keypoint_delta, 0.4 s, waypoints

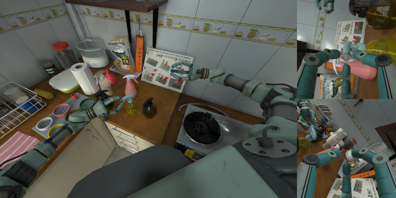R 139 373 537, -99 -1 16, 15 -37 92, 26, tips 0 -21 147, 18 10 146, -18 11 146. L -173 513 438, 81 0 58, 37 77 -52, 30, tips 0 23 146, 20 -11 146, -20 -12 146. Base. Head -22 49. Camera 672, 0 75 66, 100 0 0

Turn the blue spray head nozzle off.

R500500500501498504499502496t500500500i500500500m500500500 L500500500497493505503506496t500496500i497502500m503502500 B500500500
